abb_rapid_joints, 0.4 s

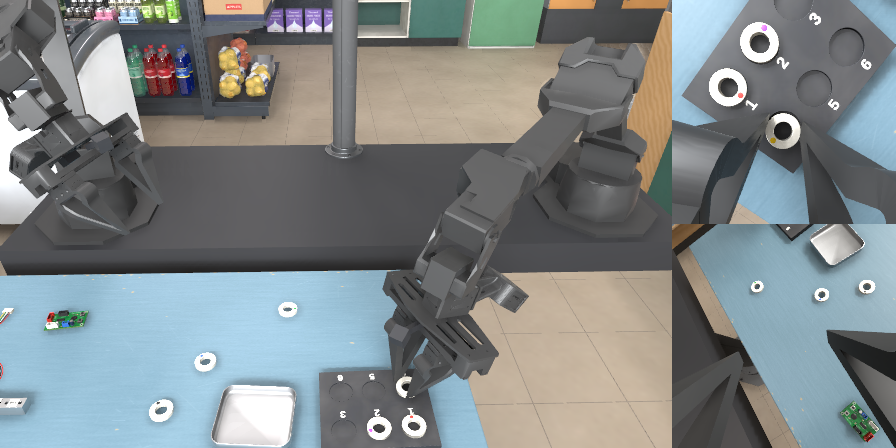R joints 18 -16 122 33 58 115, 342 -277 162, 15 54 -83, 94 -35 -6, 66. L joints 43 47 53 6 66 156, 492 48 22, 11 -23 -97, -91 -42 -1, 25. Camera 872 -45 488, -84 2 -55, 2 100 0
T_ROB_R: MoveAbsJ [18.2,-15.6,121.8,33.3,58.0,115.5], vmax, fine, tool0;
T_ROB_R: g_MoveTo 66.0;
T_ROB_L: MoveAbsJ [42.5,46.8,53.4,5.9,65.8,155.7], vmax, fine, tool0;
T_ROB_L: g_MoveTo 25.0;

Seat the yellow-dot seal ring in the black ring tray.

T_ROB_L: MoveAbsJ [42.6,47.6,51.9,5.9,66.9,155.9], vmax, fine, tool0;
T_ROB_L: g_MoveTo 20.6;
